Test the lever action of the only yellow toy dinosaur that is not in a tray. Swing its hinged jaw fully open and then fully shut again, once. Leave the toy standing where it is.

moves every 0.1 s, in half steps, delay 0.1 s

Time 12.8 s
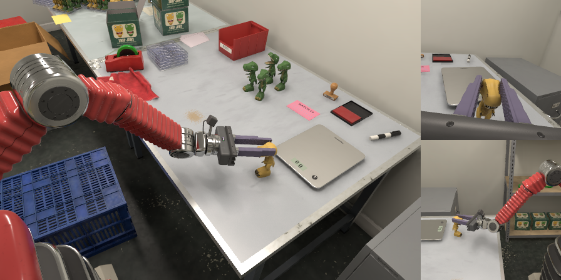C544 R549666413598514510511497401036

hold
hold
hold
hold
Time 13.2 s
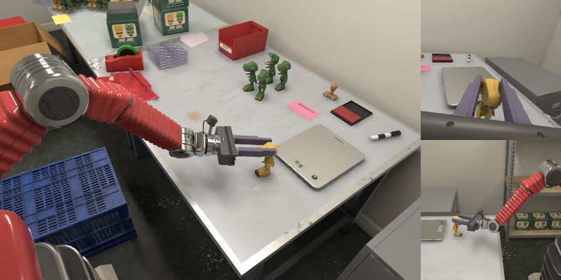C544 R549666413598514510511497401036

hold
hold
R500498500500500500528
hold
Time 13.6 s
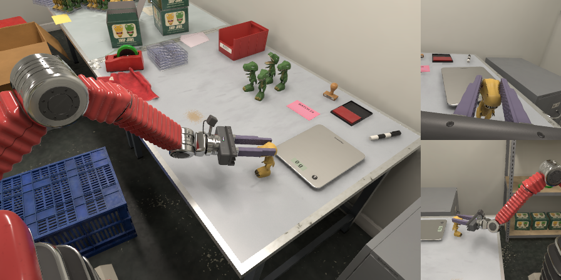C544 R549666413598514510511497401036

hold
hold
hold
hold
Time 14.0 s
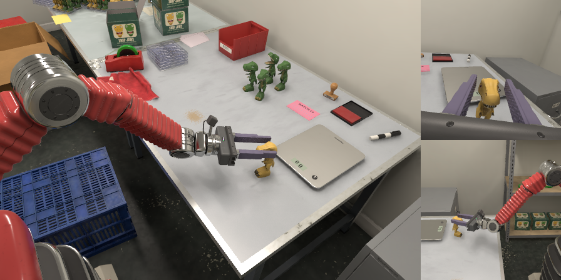C544 R549666413598515510511497401060

hold
hold
R493496498
R480494497
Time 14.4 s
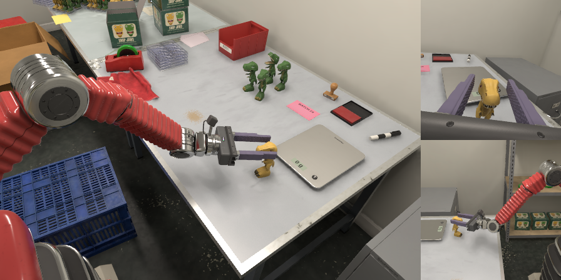C544 R549666413598514510511497401064

R462488496
R443478492
R432470490
R425462491
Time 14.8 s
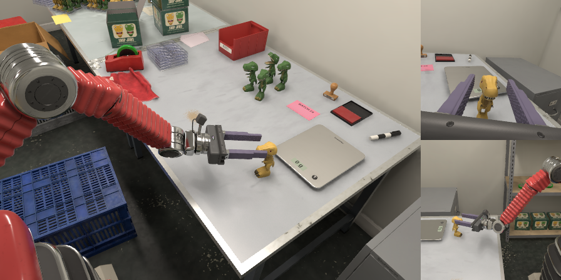C544 R540663411598514510511497401064

R426458493
R437458493
R450462494
R466472496500502500500
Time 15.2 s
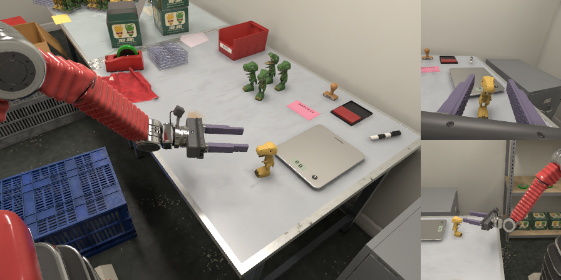C544 R525655410598514510511497401064

R480482497
R490490497
hold
hold
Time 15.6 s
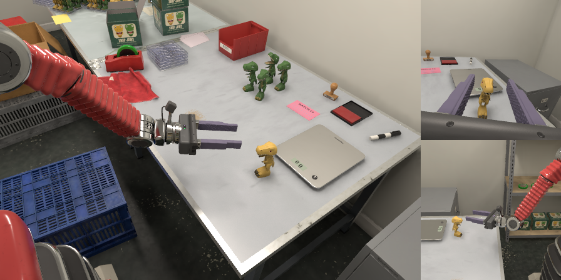C544 R521652410598514510510497401064

hold
hold
hold
hold
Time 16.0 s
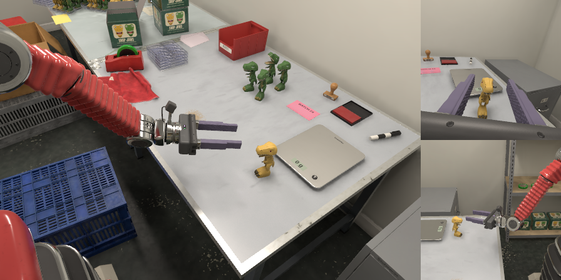C544 R522652410598514510510497401064

hold
hold
hold
hold
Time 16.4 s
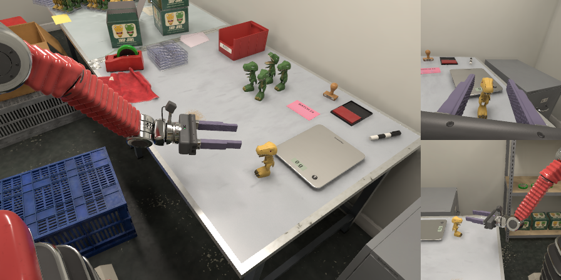C544 R522652410598514510510497401064

hold
hold
hold
hold
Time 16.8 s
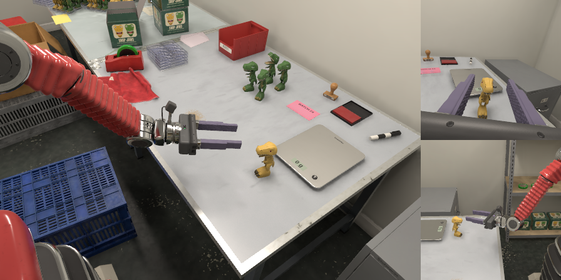C544 R522652410598514510510497401064

done
